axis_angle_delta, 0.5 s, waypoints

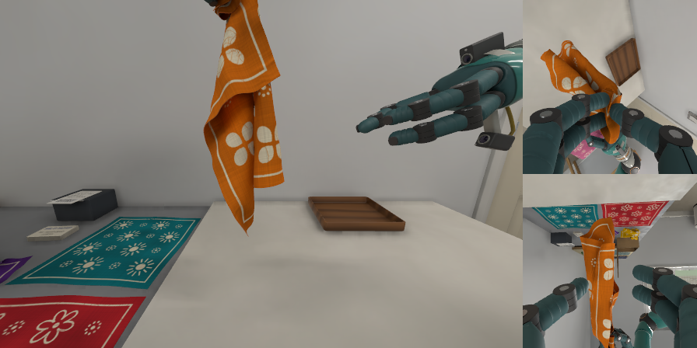R 434 -146 1078, 1 92 -39, -100 1 -2, 44, tips 0 -30 145, 12 31 146, -12 31 146. L 452 49 1232, 41 -46 -79, 73 -36 59, 0, tips 0 8 143, 12 -8 145, -12 -8 145. Base. Head 0 14. Camera 201 0 1075, 97 0 -24, 0 -100 0

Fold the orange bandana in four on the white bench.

right position: 0.0 5.5 6.3; rotation: 0.98 0.13 0.11 7.1; gripper: 3.5; thumb: 0.0 0.4 0.1; index: 0.0 -0.5 0.1; middle: 0.0 -0.4 0.1
left position: 0.0 0.0 0.0; thumb: 0.0 -0.8 -0.4; index: 0.0 0.8 -0.3; middle: 0.0 0.7 -0.3
base: 0.0 0.0 0.0
